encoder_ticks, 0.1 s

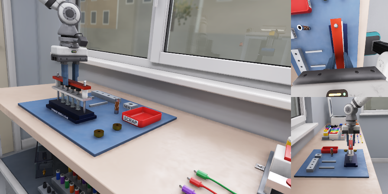R joints 31 14 114 0 51 -120, 449 -231 134, 1 0 -100, -100 2 -1, 25. Torso joints 429. Base. Camera 68 -847 284, 78 57 -26, 61 -79 10
2398,2212,3344,2051,2629,683,25,429,0,0,2048

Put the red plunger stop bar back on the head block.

2398,2214,3345,2051,2627,683,44,429,0,0,2048
